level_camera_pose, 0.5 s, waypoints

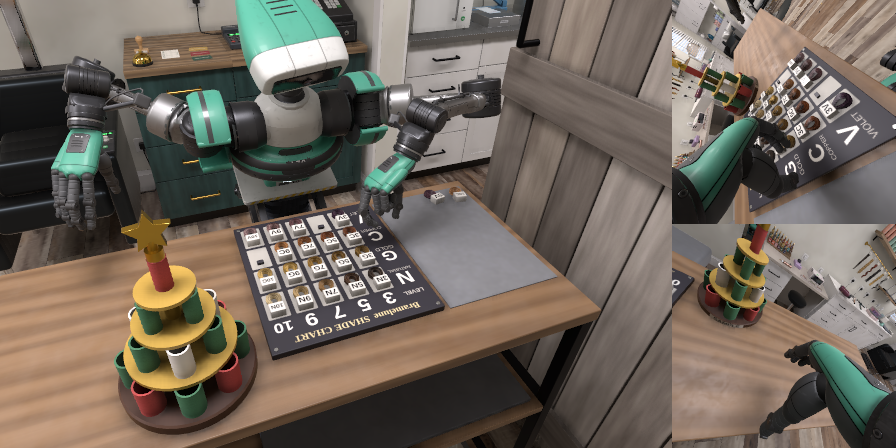R -437 479 708, 0 100 -1, -4 -1 -100, 96, tips 15 -12 123, 21 106 124, 4 106 125, -13 107 122, -28 104 102. L 100 561 784, 13 98 -15, 91 -6 40, 38, tips 15 -20 124, 23 -73 125, 7 -73 125, -10 -40 66, -22 -40 59. Base. Camera 1503, 0 60 80, 100 0 0
R391620427500600499496499400096t500500500i500500500m500500500r500500500l500500500 L525640446513598485591494540038t500500500i500500500m500500500r500500500l500500500 B500500500

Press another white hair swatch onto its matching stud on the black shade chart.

L556643482510598485588499547038
